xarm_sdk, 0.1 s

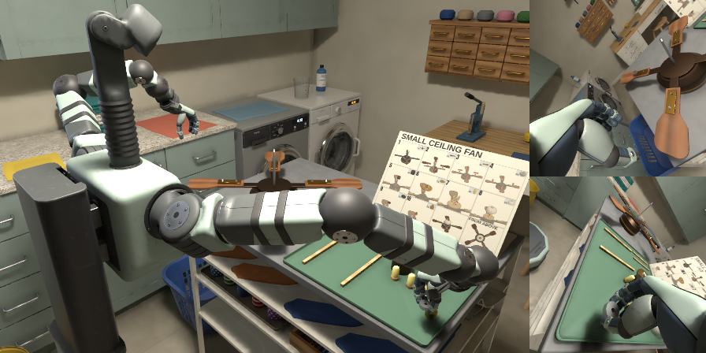R 453 -532 76, 0 0 -100, 50 86 0, 19, tips 12 22 104, 18 54 105, 3 53 105, -11 48 102. L 426 329 283, 0 0 -100, -99 -17 0, 48, tips 13 -9 104, 17 -70 106, 4 -70 105, -10 -71 103. Base. Camera -279 -783 712, 63 66 -42, 72 -70 -1
right.set_servo_cartesian([453.1, -531.9, 76.4, -179.9, 0.2, 149.7])
right.set_gripper_position(204)
right.move_thumb(11.9, 21.7, 104.3)
right.move_index(17.8, 54.4, 105.2)
right.move_middle(2.8, 52.9, 104.8)
right.move_ring(-10.6, 47.6, 102.2)
left.set_servo_cartesian([425.8, 329.4, 282.8, -179.8, 0.0, -80.4])
left.set_gripper_position(506)
left.move_thumb(12.7, -9.1, 104.3)
left.move_index(17.3, -69.9, 105.6)
left.move_middle(3.5, -69.5, 105.2)
left.move_ring(-10.5, -70.6, 102.6)
base.move(0.0, 0.0, 0.0)

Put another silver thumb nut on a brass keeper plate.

right.set_servo_cartesian([462.8, -531.4, 128.3, -179.9, 0.1, 149.7])
right.set_gripper_position(48)
right.move_thumb(12.7, 31.7, 102.1)
right.move_index(17.4, 48.1, 103.5)
right.move_middle(3.1, 50.1, 103.7)
left.set_servo_cartesian([425.9, 329.6, 282.7, -179.8, 0.0, -80.4])
left.set_gripper_position(508)
left.move_thumb(12.6, -8.8, 104.1)
left.move_index(17.9, -70.3, 104.8)
left.move_middle(3.3, -70.0, 105.7)
left.move_ring(-10.4, -70.7, 102.6)
base.move(0.2, 0.2, 0.0)
